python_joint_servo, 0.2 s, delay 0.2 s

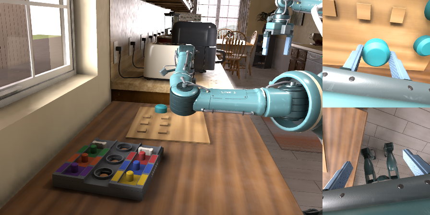R joints 146 12 -116 75 -35 98 -127, 414 -47 298, 0 0 -100, 0 -100 0, 110. L joints 83 66 -64 99 90 -109 87, 443 373 85, 1 0 -100, 82 -57 1, 55. Torso joints 244. Base. Camera -530 900 416, 87 -39 -30, -39 -92 4
right.servo_j([2.554, 0.211, -2.022, 1.301, -0.618, 1.706, -2.215])
right.gripper.move(0.110)
left.servo_j([1.450, 1.158, -1.116, 1.725, 1.572, -1.911, 1.515])
left.gripper.move(0.055)
torso.move(0.244)
base.move(0.000, 0.000, 0.000)

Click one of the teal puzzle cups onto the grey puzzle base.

left.servo_j([1.429, 1.418, -1.060, 1.800, 1.635, -1.931, 1.347])
left.gripper.move(0.042)
